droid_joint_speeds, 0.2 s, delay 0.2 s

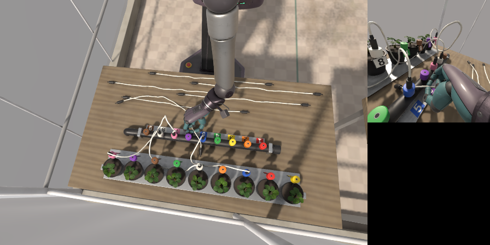R joints -2 73 8 93 61 -53 13, 627 -42 32, 49 -3 -87, 29 -94 19, 0, tips 18 35 106, 20 49 107, 6 45 63, -10 43 56, -22 41 51. Torso joints 799. Base. Camera 865 16 909, -30 -11 -95, -15 99 -7

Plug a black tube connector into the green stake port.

[0.02, -0.06, -0.01, 0.24, -0.32, -0.21, 0.51, 1.00, 0.000, 0.000, 0.000, 0.000, 0.000, 0.000, 0.000, 0.000, 0.000, 0.000, 0.000, 0.000, 0.000, 0.000, 0.000, 0.000, 0.000, 0.000, 0.00]
